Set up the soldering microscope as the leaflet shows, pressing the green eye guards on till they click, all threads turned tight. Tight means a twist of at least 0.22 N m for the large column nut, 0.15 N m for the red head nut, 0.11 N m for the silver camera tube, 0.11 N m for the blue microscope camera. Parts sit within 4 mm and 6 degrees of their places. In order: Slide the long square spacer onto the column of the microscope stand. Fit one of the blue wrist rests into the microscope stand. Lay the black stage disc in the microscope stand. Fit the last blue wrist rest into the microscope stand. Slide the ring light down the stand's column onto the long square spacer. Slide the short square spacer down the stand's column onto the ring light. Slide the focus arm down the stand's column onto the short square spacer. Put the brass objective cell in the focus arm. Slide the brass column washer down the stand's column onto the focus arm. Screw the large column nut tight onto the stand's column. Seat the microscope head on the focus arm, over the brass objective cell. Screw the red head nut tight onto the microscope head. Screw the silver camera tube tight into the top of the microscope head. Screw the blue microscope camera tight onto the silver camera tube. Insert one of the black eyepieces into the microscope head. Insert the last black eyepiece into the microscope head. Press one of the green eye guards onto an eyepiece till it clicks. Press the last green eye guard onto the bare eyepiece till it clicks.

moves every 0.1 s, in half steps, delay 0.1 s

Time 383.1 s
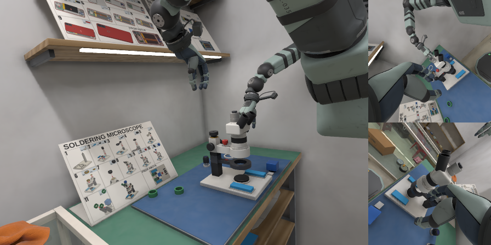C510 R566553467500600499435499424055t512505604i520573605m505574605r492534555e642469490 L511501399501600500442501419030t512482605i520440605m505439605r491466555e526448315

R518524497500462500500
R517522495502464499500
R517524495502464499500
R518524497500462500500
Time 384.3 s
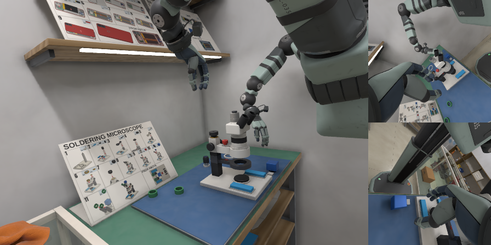C510 R577568465500600500512500401055t512505604i520573605m505574605r492534555e618467486 L511501398501600500442501419030t512482605i520440605m505439605r491466555e526448315

R517520495500464500500
R517520495500464500500
R519522495500462500500e456506482
R519520495500464500500e457504478
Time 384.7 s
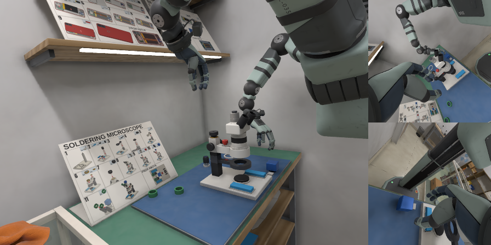C510 R580573464500600500538500408055t512505604i520573605m505574605r492534555e608467482 L511501398501600500442501419030t512482605i520440605m505439605r491466555e526448315

R512512497500478500500e468500481
hold
hold
hold
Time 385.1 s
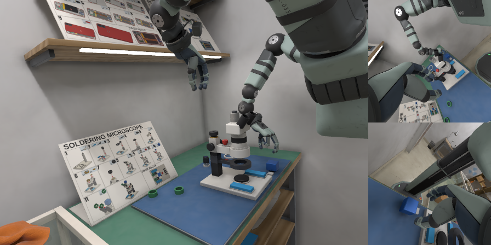C510 R582575463500600500551500414055t512505604i520573605m505574605r492534555e604467479 L510501398501600500442501419030t512482605i520440605m505439605r491466555e526448315

R508510498501486502500e472498478
R515520496501470502500e446496458
R515522494500462500500e434498443
R513522495500464500500e426504430
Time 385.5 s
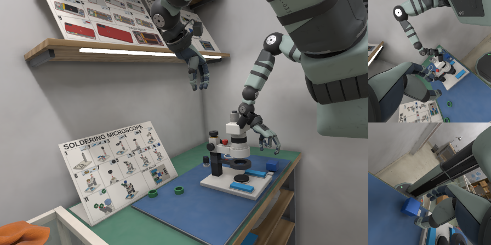C510 R584579463500600500566500425055t512505604i520573605m505574605r492534555e595466472 L511501398501600500442501419030t512482605i520440605m505439605r491466555e526448315

R514526496500470500500e433512435
R512526497500478500500e448520450
R508516500e471516475
Re490506492
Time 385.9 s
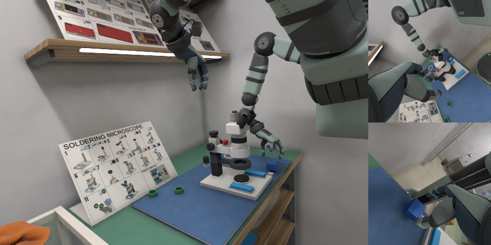C510 R586584462500600500577500437055t512505604i520573605m505574605r492534555e584469461 L510501398501600500442501419030t512482605i520440605m505439605r491466555e526448315

hold
hold
hold
hold
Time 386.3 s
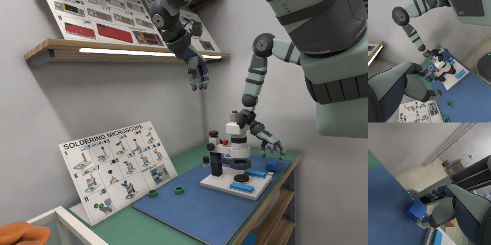C510 R586584462500600500577500436055t512505604i520573605m505574605r492534555e584469461 L511501398501600500442501419030t512482605i520440605m505439605r491466555e526448315

R502502499
hold
hold
hold
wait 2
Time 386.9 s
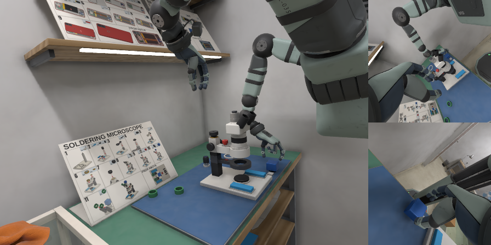C510 R586584462500600500577500436055t512505604i520573605m505574605r492534555e584469461 L511501398501600500442501419030t512482605i520440605m505439605r491466555e526448315

hold
R502516501501498502500
R502532501502498501500
R502534499
R502526499
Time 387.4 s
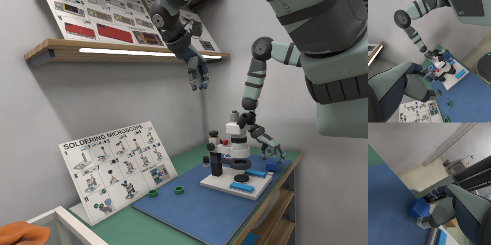C510 R586590462499600501578501437055t512505604i520573605m505574605r492534555e582474461 L510501398501600500442501419030t512482605i520440605m505439605r491466555e526448315

R504514499
hold
hold
Rt500503500i500499500m500498500
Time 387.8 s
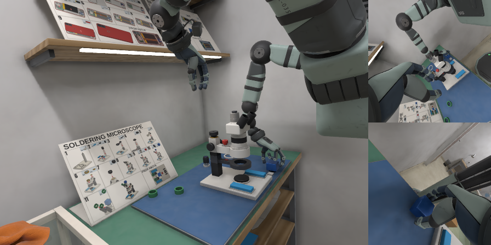C510 R586592462499600501578501437055t512505604i520573605m505574605r492534555e582475462 L511501398501600500442501419030t512482605i520440605m505439605r491466555e526448315

Rt500506500i500496500m500495500
Rt500506500m500495500
Rt500505500i500496500m500495500
Rt500504500i500495500m500495500
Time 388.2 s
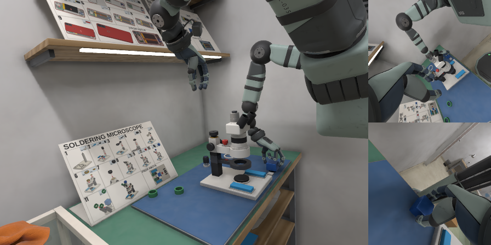C510 R586591462499600501578501437044t513512604i520569605m505568606r492534555e582475462 L510501398501600500442501419030t512482605i520440605m505439605r491466555e526448315

Rt500504500i500495500m500495500
Rt500504500i500495500m500495500
Rt500499500i500495500m500499500
Rt500503500i500498500m500498499
Rt501510498i499496499m500495498r500500498
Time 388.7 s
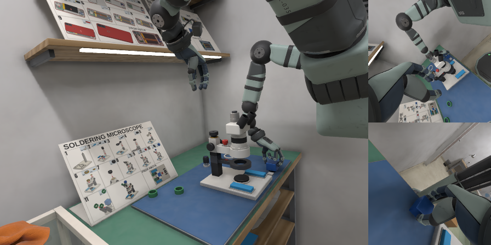C510 R586591462499600501578501437040t512512605i520564606m505565606r492534555e582475462 L511501398501600500442501419030t512482605i520440605m505439605r491466555e526448315

Rt501518497i499494499m500493498
Rt501518497i499493499m500492498r500500497
Rt501518497i499491499m500491498
R502488501r500500498
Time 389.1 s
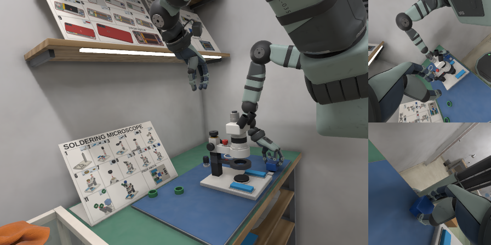C510 R586592462499600501578501437037t513514604i520564605m506564605r492534552e582475462 L510501398501600500442501419030t512482605i520440605m505439605r491466555e526448315

R502474499r500500498
R501458498500506500500r500500498
R499448496500516500500
R493440496500526500500r500500498
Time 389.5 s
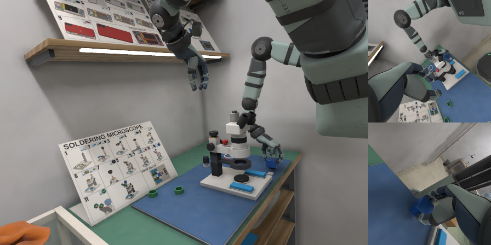C510 R586584462499600501574501433037t513514604i520564606m506564605r492534550e585468461 L510501398501600500442501419030t512482605i520440605m505439605r491466555e526448315

R491436496498532501500
R488434495498536501500
R488436493500536500500i500491498r500501499
R486436493500536500500
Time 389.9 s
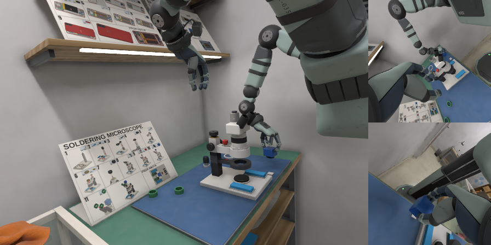C510 R583571461500600501557501418037t513514604i520564606m506564605r492534549e596458465 L511501398501600500442501419030t512482605i520440605m505439605r491466555e526448315

R483434492500536500500
R483434492500536500500m499491498r500501499
R482434492498536501500
R480434493498536501500
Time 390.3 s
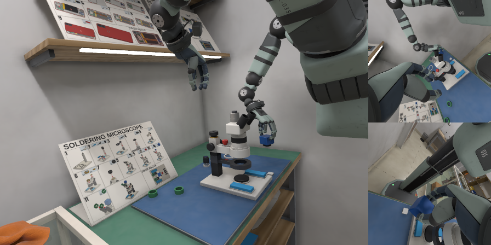C510 R578555459500600501530501405037t513514605i520564605m505564605r492535548e609450468 L511501398501600500442501419030t512482605i520440605m505439605r491466555e526448315

R477434491500536500500e564480514
R477434491500536500500
R475432490500536500500
R470434489500536500500
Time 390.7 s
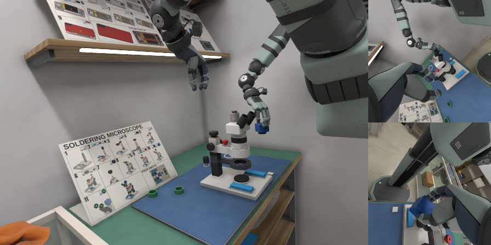C510 R574543458500600501506501400037t513514605i520564605m505564605r492535547e623445470 L511501398501600500442501419030t512482605i520440605m505439605r491466555e526448315

R466434488501538502500
R464434489501538502500
R462436487498536501500
R456438482498536501500
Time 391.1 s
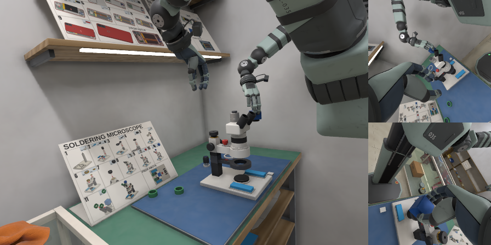C510 R566528456499600501478501402037t513514605i520564605m505564605r492535547e631443470 L511501398501600500442501419030t512482605i520440605m505439605r491466555e526448315

R451442480500536500500
R448448474500536500500
R446454468501536502500
R445466463501534502500
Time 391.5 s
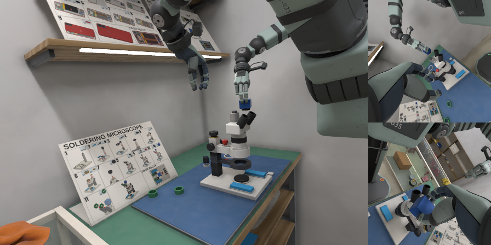C510 R553515450499600500450500413037t513514605i520564605m505564605r492535547e632442468 L511501398501600500442501419030t512482605i520440605m505439605r491466555e526448315

R450480459500530500500
R466498465500522500500
R482510478501512502500
R495510489
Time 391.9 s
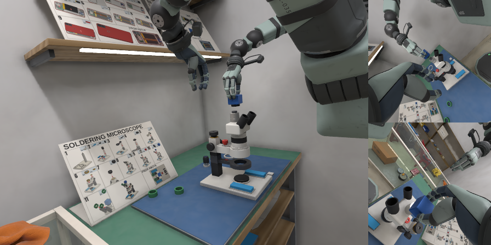C510 R544514443499600501437500423037t513514605i520564605m505564605r492535547e627440465 L510501398501600500442501419030t512482605i520440605m505439605r491466555e526448315

hold
hold
hold
hold
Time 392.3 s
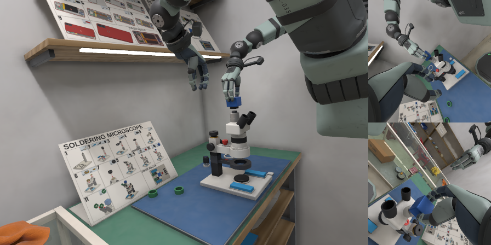C510 R544515442499600501436500423037t513514605i520564605m505564605r492535547e627440465 L511501398501600500442501419030t512482605i520440605m505439605r491466555e526448315

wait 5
R502500499500502500500
R502504499
R504508499501502502500
R504510499
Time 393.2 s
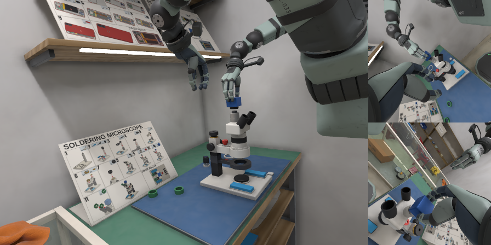C510 R544516442498600501436499424037t513514605i520564605m505564605r492535547e627440465 L511501398501600500442501419030t512482605i520440605m505439605r491466555e526448315

R504510499
R502510499
R502506499
hold
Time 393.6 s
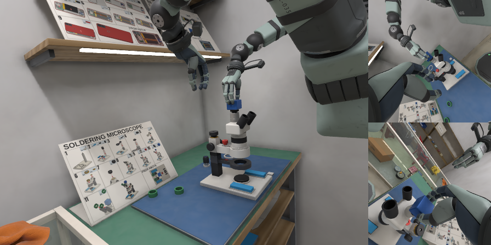C510 R544518442498600501435499424037t513514605i520564605m505564605r492535547e626441465 L511501398501600500442501419030t512482605i520440605m505439605r491466555e526448315

R504498499
hold
hold
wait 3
R502500501500524500500
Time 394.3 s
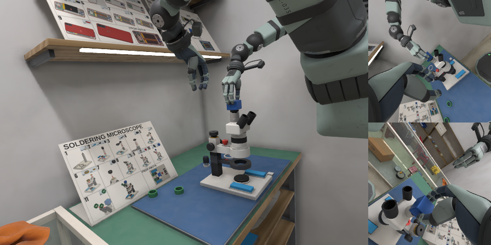C510 R544518442498600501435499424037t513514605i520564605m505564605r492535547e626441465 L511501398501600500442501419030t512482605i520440605m505439605r491466555e526448315

R502500501500550500500
R504498499501578502500
R504500499501598502500e521470455
R502500499498608501500e505478462
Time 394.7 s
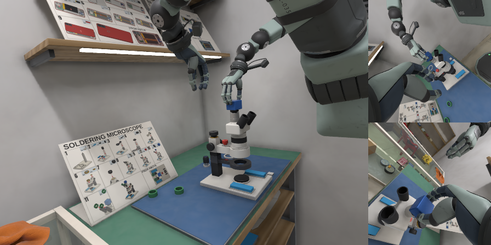C510 R544518442498600501409499458037t512514605i520564605m505564605r492535547e631436459 L511501398501600500442501419030t512482605i520440605m505439605r491466555e526448315

R502500501498610501500e480490472
R502500501500610500500e451496471
R502500501500608500500e426496455
R502500501501610502500e418496430
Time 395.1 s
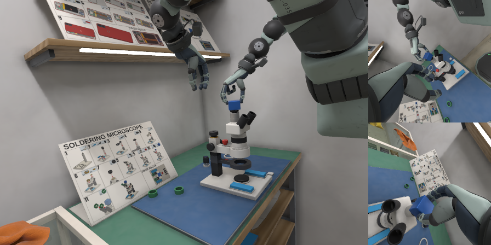C510 R544518442500600501407499537037t512514605i520564605m505564605r492535547e623434451 L511501398501600500442501419030t512482605i520440605m505439605r491466555e526448315

R502500501501608502500
R502498499501594502500
R502498501501574502500
R504500501499542502500
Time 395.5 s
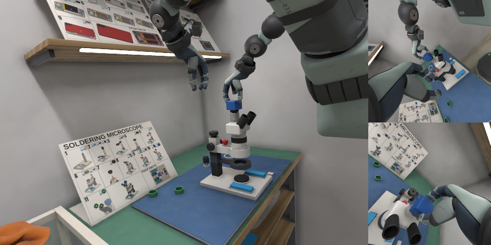C510 R544518441500600501455499589037t512514604i520564605m505564606r492535547e609434434 L510501398501600500442501419030t512482605i520440605m505439605r491466555e526448315

hold
Rt503518496i498491499r499501499
hold
Rt502514497i499494499m500493498
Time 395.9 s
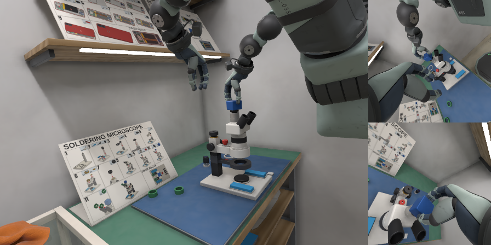C510 R544518442499600500466500594037t513514604i520564605m505564606r491536547e608434433 L511501398501600500442501419030t512482605i520440605m505439605r491466555e526448315

R502500501502498499500t500505500i500497500m500498500r501499501
R502500501500496500500t499500500i501500500m500501500
R502500501500496500500t499499500
R504500501500496500500i501501500m500501500
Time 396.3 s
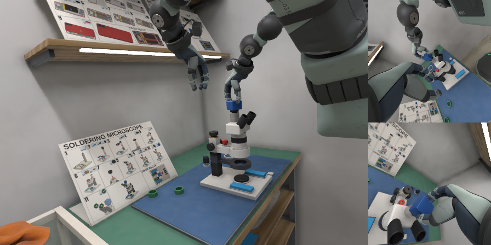C510 R544518442499600500464500593039t512513605i520565606m505565606r492535547e608434434 L511501398501600500442501419030t512482605i520440605m505439605r491466555e526448315

R504500499500496500500t499500500m500501500
R502498499500494500500t500498500i500503500m500503500
R502498499500488500500t500494500i500507500m500506500r500499502
R504500501500478500500t500491500i499510500m500509500r500499505
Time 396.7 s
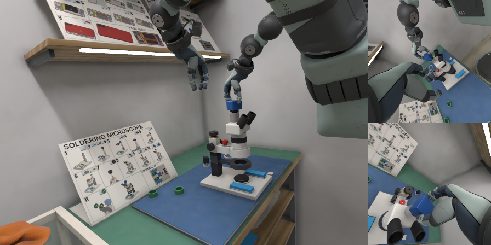C510 R544518442500600500460499592043t512511605i521567606m505567606r492535548e609434435 L510501398501600500442501419030t512482605i520440605m505439605r491466555e526448315

R504500501500460500500m500508500
R504498501500440500500r499499505e538498558
R504498501500418500500t501498500
R504500499500402500500
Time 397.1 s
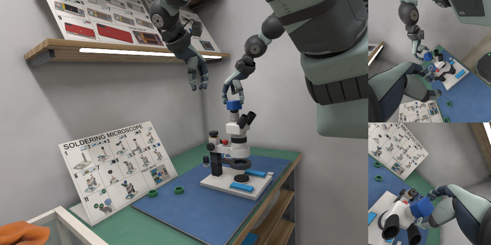C510 R544518441500600501431499572060t512503605i520576606m505576606r492534554e618434446 L510501398501600500442501419030t512482605i520440605m505439605r491466555e526448315

R506500500500394500500r500500501
R504500501500392500500
R504500499500392500500
R502500499502392499500
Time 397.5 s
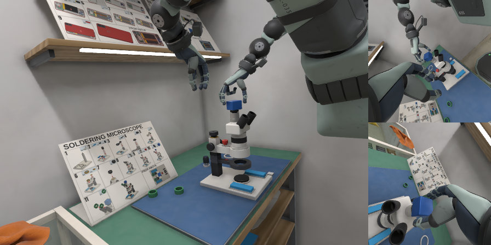C510 R544518442499600500400499503061t513502605i520576606m505576606r491533555e630443469 L511501398501600500442501419030t512482605i520440605m505439605r491466555e526448315

R502500499502392499500e500552558
R502500499502392499500
R502498499500392500500
R502498499500392500500
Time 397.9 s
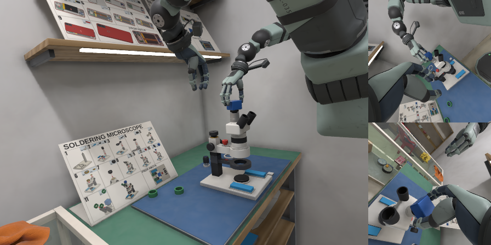C510 R544518442499600500435499424061t513502605i520576606m505576606r491533555e627451477 L511501398501600500442501419030t512482605i520440605m505439605r491466555e526448315

R502500499502392499500
R504500499502392499500
R503500497502396499500
R503498497500408500500
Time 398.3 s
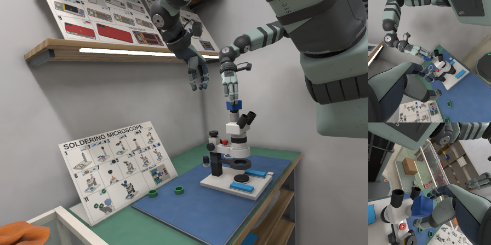C510 R544518443498600500500500400061t513502605i520576606m505576606r491533555e611450470 L511501398501600500442501419030t512482605i520440605m505439605r491466555e526448315

R504498499499444498500
hold
hold
hold
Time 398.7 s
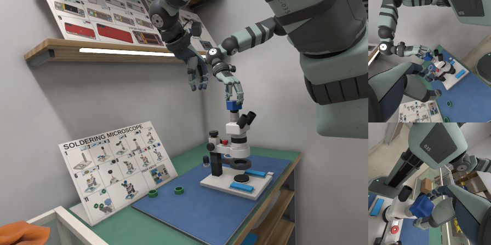C510 R544518442499600500534500406061t513502605i520576606m505576606r491533555e605450465 L510501398501600500442501419030t512482605i520440605m505439605r491466555e526448315

hold
Rt500501500m500499500
Rt500504500i500497500m500495500
hold
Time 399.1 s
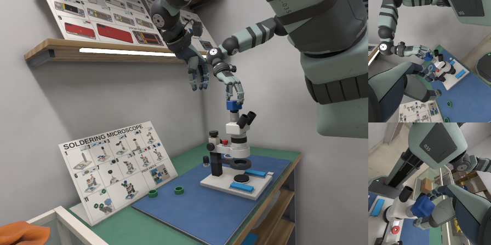C510 R544518442499600500534500406060t513502605i520576606m505575606r491533555e605450465 L511501398501600500442501419030t512482605i520440605m505439605r491466555e526448315

Rt500504500i500497500m500495500
Rt500504500i500496500m500495500
Rt500504500m500495500
Rt500504500i500496500m500494500
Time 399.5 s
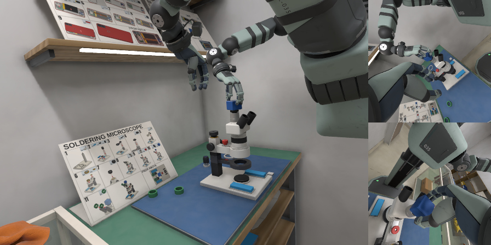C510 R544518442499600500534500406050t513507605i520571606m505569606r491533555e605450465 L511501398501600500442501419030t512482605i520440605m505439605r491466555e526448315

Rt500504500i500496500m500494500
Rt500504500i500496500m500499500
Rt500504500i500495500m500500499
Rt500504500i500495500
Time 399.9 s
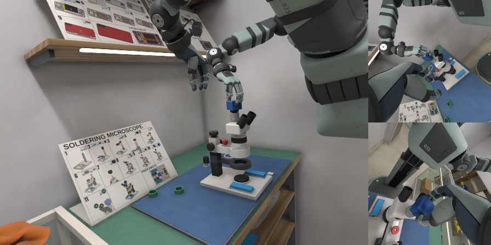C510 R544518442499600500534500406040t513513605i520565606m505566605r491533555e605450465 L511501398501600500442501419030t512482605i520440605m505439605r491466555e526448315

Rt500504500i500497500
Rt500502500m500498500
Rt500508499i500494499m500494499r500501499
Rt501515497i499491498m500491498r500500497
Rt501517497i499490498m500491498
R504498501501504502500t501518496i499489498m500490497r500500498
R504498501501522502500t501517496r500500498
R504500501500546500500r500500498
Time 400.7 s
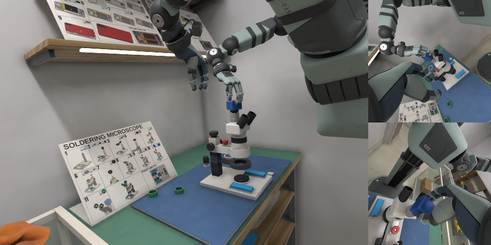C510 R544518442498600500531501405037t513515605i520564605m505565605r491534552e607450466 L510501398501600500442501419030t512482605i520440605m505439605r491466555e526448315

R504500501500576500500m499491498r500500498
R504498501498598501500e575516557
R504498501499606502500r500501498
R504500501501606502500
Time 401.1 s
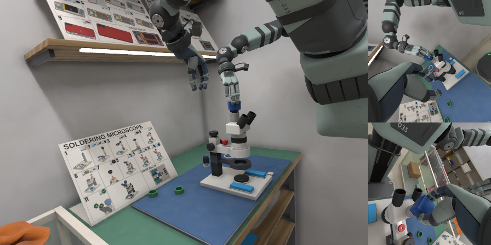C510 R544518442499600500462500408037t512515604i520564605m505565605r491534549e622452476 L511501398501600500442501419030t512482605i520440605m505439605r491466555e526448315

R504500499500606500500
R502498499498608501500t502517497r500501498
R502500499498608501500e522474480
R504500499500606500500
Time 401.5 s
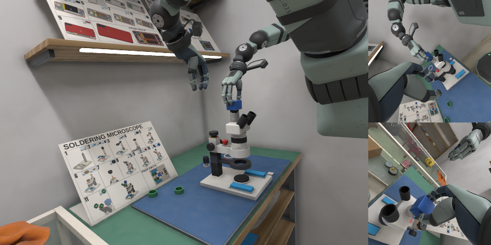C510 R544518442499600500411499454037t513515604i520564605m505565605r491535547e631448476 L511501398501600500442501419030t512482605i520440605m505439605r491466555e526448315

R504500499500606500500
R502500499500608500500
R504498499500608500500
R504498499500608500500e429462386
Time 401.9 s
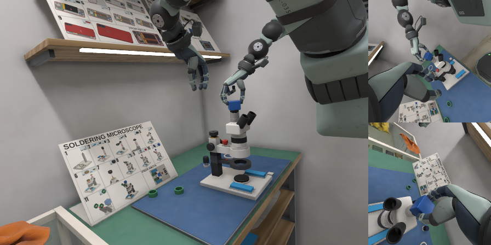C510 R544518442499600500405499530037t513515604i520564605m505564605r491536547e624436457 L511501398501600500442501419030t512482605i520440605m505439605r491466555e526448315

R502498499500608500500
R502498499499608502500
R502498501499610502500
R504498499501604502500
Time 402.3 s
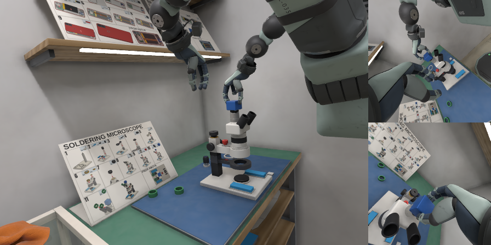C510 R544519441499600499455500589037t513515605i520564605m505564605r491536547e608435435 L510501398501600500442501419030t512482605i520440605m505439605r491466555e526448315

R504498499500572500500
R504498499500538500500
hold
hold
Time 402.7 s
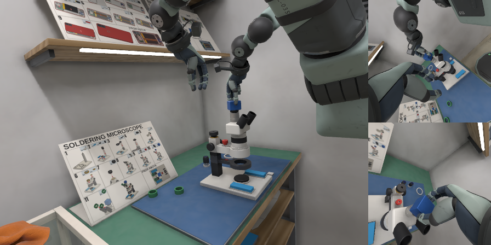C510 R544519441499600500500500600037t513515605i520564605m505564605r491536547e601438427 L510501398501600500442501419030t512482605i520440605m505439605r491466555e526448315

R504498499500500500500
hold
hold
hold
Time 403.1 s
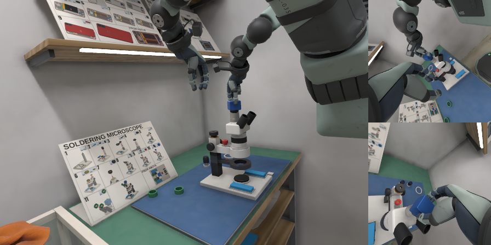C510 R544519441499600500500500600037t513515605i520564605m505564605r491536547e600438427 L510501398501600500442501419030t512482605i520440605m505439605r491466555e526448315

hold
R504498499500498500500t501509499i499495499m500496499
R504498499500496500500t499500500i500499500m500499500
R504498501501496502500t500499500i500501500m500501500
R504498501501496502500
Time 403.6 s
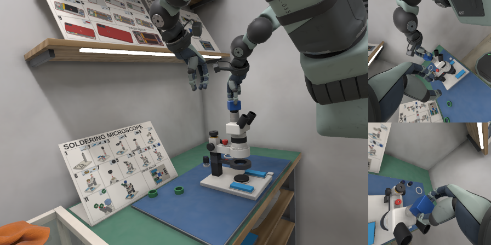C510 R544519441499600500498500600039t513513605i520565605m505565606r491536547e601437428 L510501398501600500442501419030t512482605i520440605m505439605r491466555e526448315

R502498499500496500500t500499500i500501500m500501500
R502500499500494500500i500501500m500501500
R502500501500488500500t500495500i500505500m500505500
R504500501500478500500t500492500i500509500m500508500r500499504
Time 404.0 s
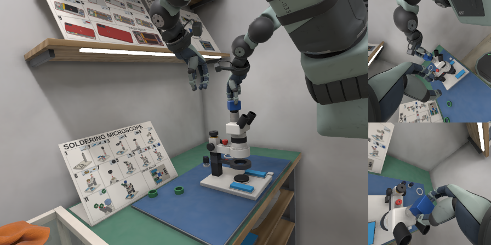C510 R544519441499600500492500600044t513511605i520568605m505567606r491536547e602437428 L510501398501600500442501419030t512482605i520440605m505439605r491466555e526448315

R504498501500460500500t500491500i500509500m500509500r500499505
R504498501500440500500r500500506e537486548
R504498501500418500500i500502500r500499505
R504500501500402500500
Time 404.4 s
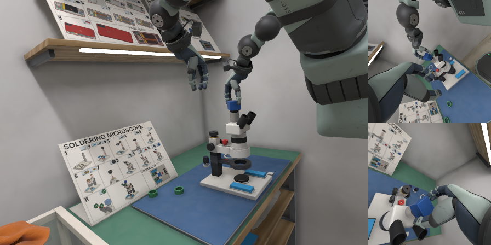C510 R544519441499600500459500591060t513503605i520576606m505576606r491535552e610434438 L510501398501600500442501419030t512482605i520440605m505439605r491466555e526448315

R504500501500396500500
R504500501500394500500r500500501
R504500499500392500500
R504500499502392499500e554558614
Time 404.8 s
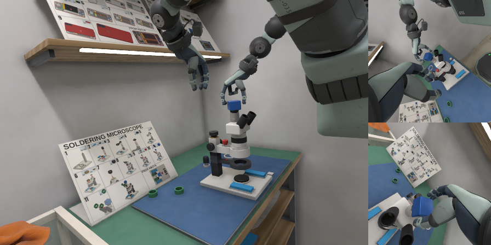C510 R544518442499600499404499527061t513502605i520576606m505576606r491534555e626438461 L511501398501600500442501419030t512482605i520440605m505439605r491466555e526448315

R502500501502392499500
R502498501502392499500
R502498499502392499500
R501498498502392499500
